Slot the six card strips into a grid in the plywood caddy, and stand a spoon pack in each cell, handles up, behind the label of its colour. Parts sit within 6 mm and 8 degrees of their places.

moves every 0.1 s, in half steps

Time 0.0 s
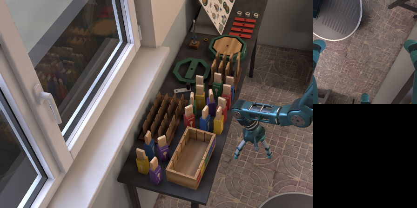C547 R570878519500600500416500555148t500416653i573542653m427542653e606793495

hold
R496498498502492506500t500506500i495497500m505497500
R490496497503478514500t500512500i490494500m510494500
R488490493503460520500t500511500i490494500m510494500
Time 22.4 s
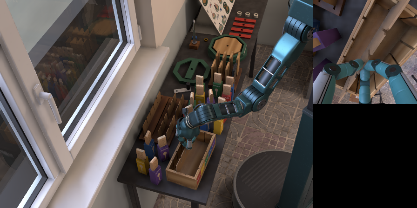C547 R498852509495600500590505457000t500489652i506503652m494503652e571813536

R500552500
R500538500
R500524500
hold
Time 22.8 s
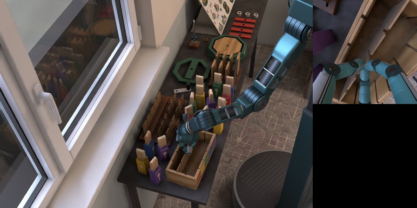C547 R498860509495600500590505457000t500489652i506503652m494503652e572814536

hold
hold
hold
Rt500506497i494496496m506496496
Rt500501500i499500500m501500500
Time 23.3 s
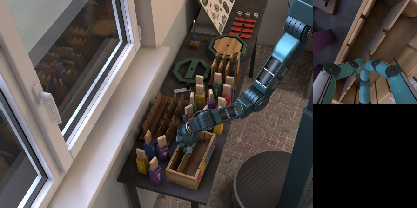C547 R498860509495600500590505457000t500488652i506503652m494503652e572814537

Rt500499500i501500500m499500500
Rt500499500i501501500m499501500
Rt500498499i502501499m498501499
Rt500498499i502501499m498501499
Rt500492500i510506500m490506500
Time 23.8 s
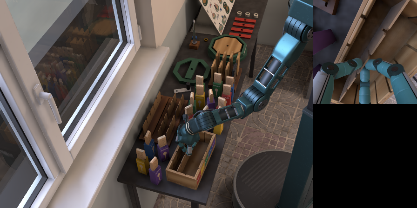C547 R498860509495600500590505457006t500485652i508505651m491505651e572814537

Ri511506501m489506501
Rt500496500i508505501m492505501
Rt500499500m497502501
R500488500500498500500
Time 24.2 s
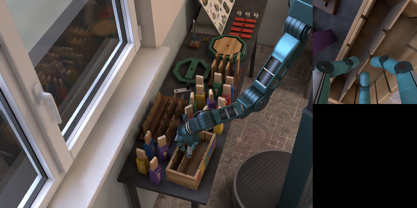C547 R498860509495600500590505457026t500479653i518511652m482511652e572814537

R500470500
R495458512496486506500
R484456533489466515500
R471458556482454529500
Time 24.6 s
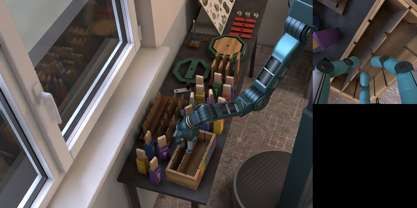C547 R496853512490599496594508468026t500479653i519511652m482511653e574816540

R455452573479454543500
R439454582473474546500
R421464585465504544500
R415484585460520534500
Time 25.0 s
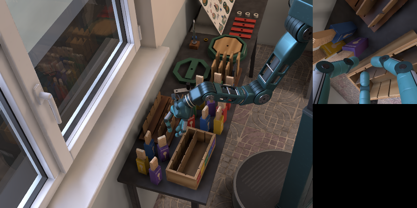C547 R483844527463589475593533481026t500479653i519511652m482511653e580823554

R422504589461518524500
R436522598477514515500
R453538607500516508500
R465546612516520503500
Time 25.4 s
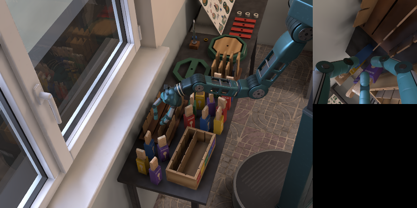C547 R469847547450579466585539465026t500479653i519511652m482511653e578822563

R469546614524524501500
R471542610526524502500
R476538603524522501500
R479536583520518501500
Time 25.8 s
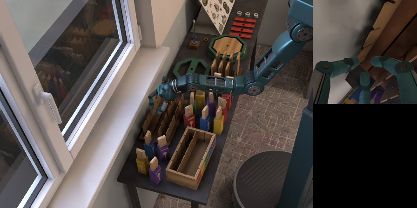C547 R463856571445583488579546459026t500479653i519511652m482511653e575821566

R483530553514512501500
R491520523
R498510508
hold
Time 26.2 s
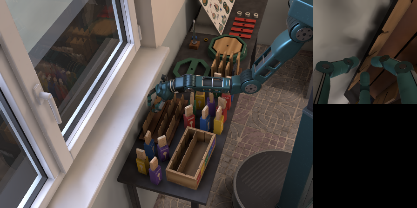C547 R461860578444583496576549458026t500479653i519511652m482511653e572819568

hold
R498506498502502498500t500503500i498499500m503498500
R496514498t500506500i496498500m505497500
R494520496500502498500i496498500
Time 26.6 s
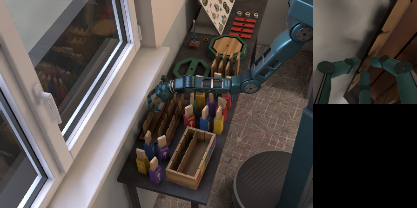C547 R460861578445583497576549458023t500480653i518510652m483510653e571819567

R494522496t500506500i496498500m505497500
R496516496t500506500i496497500m505497500
R498510498t500501500i496497500m505497500
R500506498i495497500m505497500
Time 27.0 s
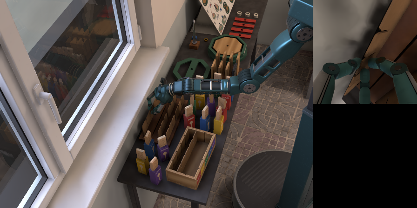C547 R459864577445584497576549457012t500485654i513508653m488507653e570818567

Ri495497500m506496499
Ri495497500m507496499
Ri495497500
Rt500506497i497498498m505497497
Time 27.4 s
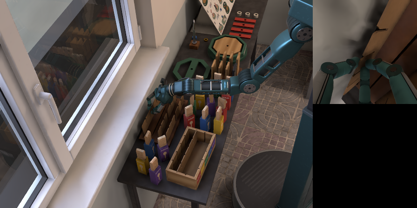C547 R460865577445584497576548457008t500482654i508505654m492505654e570818567

Rt500510496i492496495m509495494
Rt500514493i488493491m514492490
Rt500515493i486492491m516491490
R498498502
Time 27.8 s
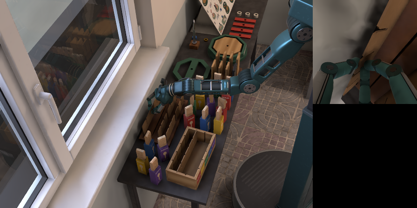C547 R460865577446584497577548457004t500484653i506504651m493504653e570818567

R496488502i488493492
R496474504
R504458502502502500500
R516444501504504500500
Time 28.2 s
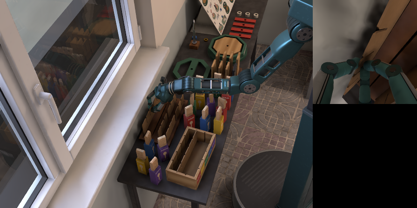C547 R460861577447584497577547457003t500484653i505503651m493504653e571819567

R536430494510504495500
R555422491515506487500
R567414488515508483500
R573410486513510479500
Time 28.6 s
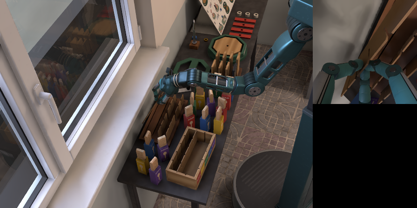C547 R470846576452588507578546458000t500488652i505503651m494503652e575821564

R579406485511510477500
R581406479507510476500
R587416459499508476500
R588432435491506475500
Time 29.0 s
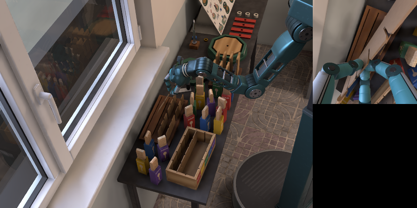C547 R488827571467593514581536454000t500488652i505503651m494503652e574820560

R581458415485504479500
R574480400479502483500
R569494392475500484500
R567498388475498486500
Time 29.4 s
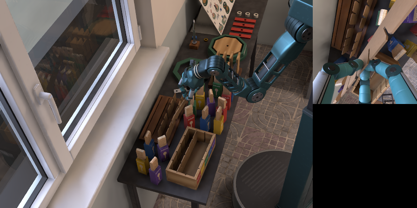C547 R504822551478598501584520449000t500488652i505503651m494503652e573819553

R567500386475496490500
R567502386474494494500
R563504386480492497500
R555510387484492497500
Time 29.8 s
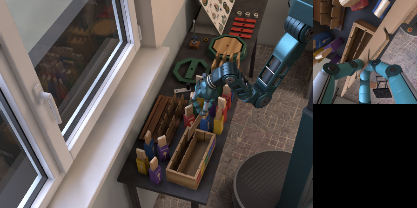C547 R518822528482597485586508450000t500488652i505503651m494503652e579820545

R523526391490492499500
R486544403494492502500
R448558431500494502500
R426564461502496502500
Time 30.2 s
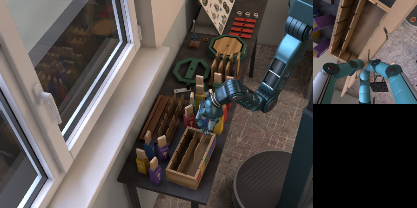C547 R517830508482596481589507454000t500488652i505503651m494503652e582820540

R435558484
R458548493500498502500
R482528499
hold
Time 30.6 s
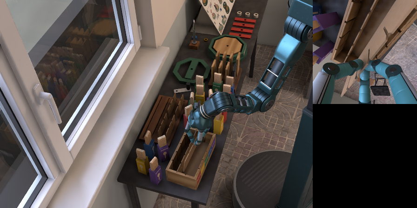C547 R507840505482597481589508456000t500488652i505503651m494503652e580820540

hold
hold
R498504500500500492500
R498508500499500484500
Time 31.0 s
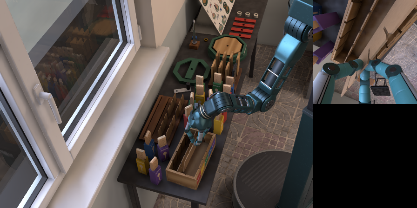C547 R507841506484597481589507456000t500488652i505503651m494503652e580819540

R496508500499500484500
R498508500501500488500
R500506500
hold
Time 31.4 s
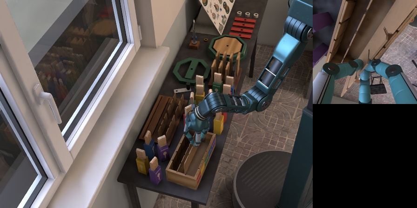C547 R507842505492598481590499456000t500488652i505503651m494503652e576817539

R502502502
hold
hold
hold
R498500498498498498500
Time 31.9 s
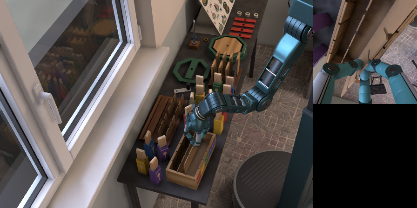C547 R507842506492598481590499456000t500488652i505503651m494503652e576818539

R500502498
R500506498
R500510500
R500510500
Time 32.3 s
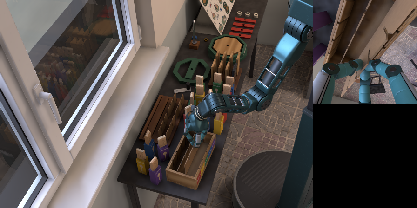C547 R507844505493598480590497456000t500488652i505503651m494503652e576818540

R500510500
R500510500
R500508500
hold
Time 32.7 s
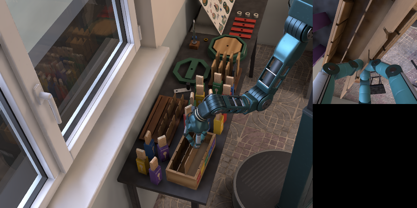C547 R507845506493598480590498456000t500488652i506503651m494503652e577818540

hold
hold
R500494496
R500486496
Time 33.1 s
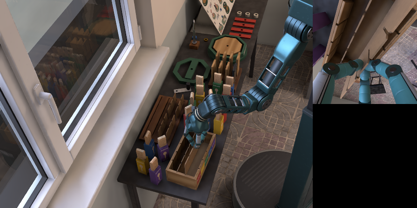C547 R507845505493598480590498456000t500488652i506503651m494503652e577818540

R498480498
R498482500
R500488502
hold
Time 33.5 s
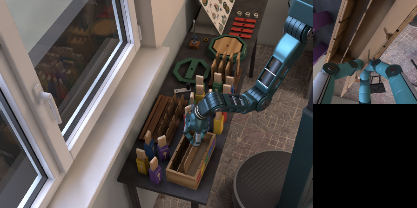C547 R507842505493598480590498456000t500488652i506503651m494503652e576817539

hold
hold
R500502500502500500500
hold
R500502500
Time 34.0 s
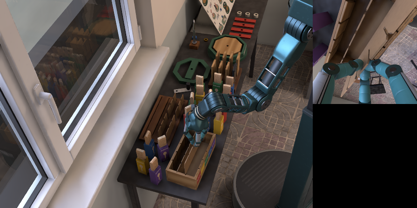C547 R507842505493598481590498456000t500488652i506503651m494503652e576817539

R500502500
R502504500
hold
hold
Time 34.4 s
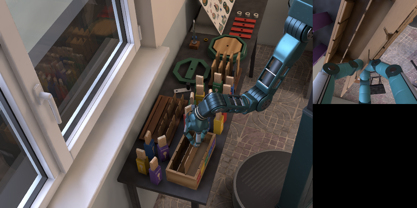C547 R507843505493598481590498456000t500488652i506503651m494503652e576817539

hold
R500500500502500498500
R498502500
R498504500
R500508500
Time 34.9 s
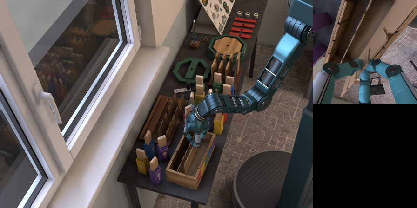C547 R507843505494598482590498456000t500488652i506503651m494503652e576817539

R502510500
R502510500
R500510500
R500508500
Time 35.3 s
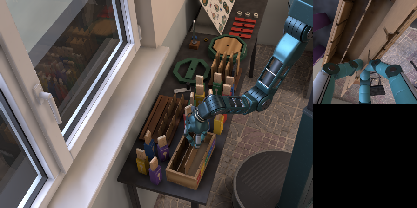C547 R507845505494598482590498456000t500488652i506503651m494503652e576818539

hold
hold
hold
R500510500
R500524500
